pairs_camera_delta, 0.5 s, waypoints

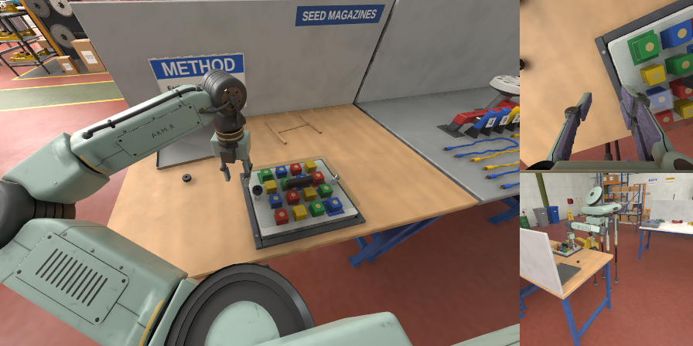R -67 11 514, 1 68 74, 99 10 -11, 48. Base. Camera 498, 0 -68 -74

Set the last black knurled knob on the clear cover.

position x=-169 y=-19 z=+78 rotation rx=+0.1 ry=-24.2 rz=-25.3 | base forward=+0 left=+0 turn_left=+0.0
